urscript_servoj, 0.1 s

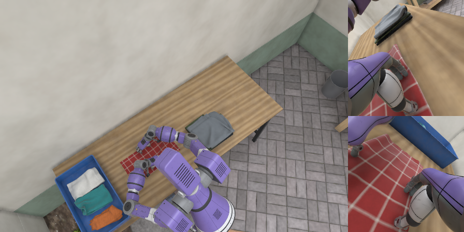R joints 73 23 -44 66 73 -69 -56, 580 -85 16, 3 -1 -100, 24 97 0, 62, tips 15 8 125, 21 85 126, 4 85 125, -13 86 122. L joints 81 24 -77 89 86 -60 -50, 425 -47 15, 0 -1 -100, 25 97 -1, 63, tips 15 -8 124, 21 -85 125, 4 -85 125, -12 -86 122. Torso joints 426. Base. Camera -77 228 1983, 30 -31 -90, -78 -62 -5
servoj([1.2746, 0.3933, -0.7742, 1.1435, 1.2718, -1.1982, -0.9758]) # right
rq_move(91) # right
set_thumb([0.015, 0.008, 0.125]) # right
set_index([0.021, 0.085, 0.126]) # right
set_middle([0.004, 0.085, 0.125]) # right
set_ring([-0.013, 0.086, 0.122]) # right
servoj([1.4083, 0.4217, -1.3435, 1.5567, 1.4944, -1.0501, -0.8789]) # left
rq_move(89) # left
set_thumb([0.015, -0.008, 0.124]) # left
set_index([0.021, -0.085, 0.125]) # left
set_middle([0.004, -0.085, 0.125]) # left
set_ring([-0.012, -0.086, 0.122]) # left
set_torso([0.426])
set_base([0.000, 0.000, 0.0000])

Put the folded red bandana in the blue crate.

servoj([1.2759, 0.3879, -0.7741, 1.1296, 1.2721, -1.1943, -0.9850]) # right
set_index([0.021, 0.084, 0.126]) # right
servoj([1.4064, 0.4184, -1.3485, 1.5485, 1.4886, -1.0507, -0.8802]) # left
set_base([0.000, 0.000, -0.0002])
